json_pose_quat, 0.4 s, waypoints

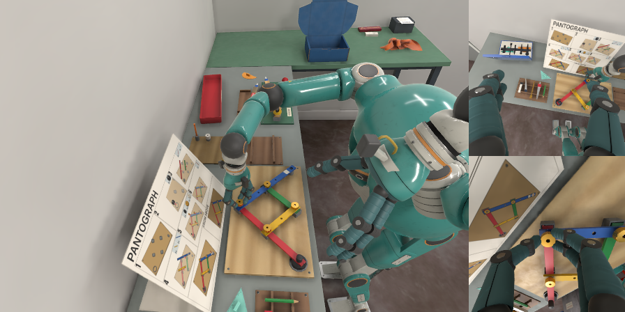R 525 62 62, -1 2 -100, -77 -64 0, 14, tips 0 -17 145, 12 14 146, -12 15 147. L 378 376 434, 68 -2 -74, 3 -100 6, 126, tips 0 75 145, 12 -74 147, -12 -74 147. Base. Camera 505 652 809, 3 -73 -68, -100 2 -6
{"right": {"position": [0.525, 0.062, 0.062], "rotation": [0.006, -0.905, 0.425, 0.008], "gripper": 0.014, "thumb": [0.000, -0.017, 0.145], "index": [0.012, 0.014, 0.146], "middle": [-0.012, 0.015, 0.147]}, "left": {"position": [0.378, 0.376, 0.434], "rotation": [0.021, 0.931, 0.026, 0.363], "gripper": 0.126, "thumb": [0.000, 0.075, 0.145], "index": [0.012, -0.074, 0.147], "middle": [-0.012, -0.074, 0.147]}, "base": [0.000, 0.000, 0.000]}

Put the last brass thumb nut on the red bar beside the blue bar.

{"right": {"position": [0.525, 0.062, 0.058], "gripper": 0.000, "thumb": [0.000, -0.006, 0.141], "index": [0.012, 0.008, 0.144], "middle": [-0.012, 0.004, 0.143]}, "left": {"position": [0.378, 0.376, 0.435]}}
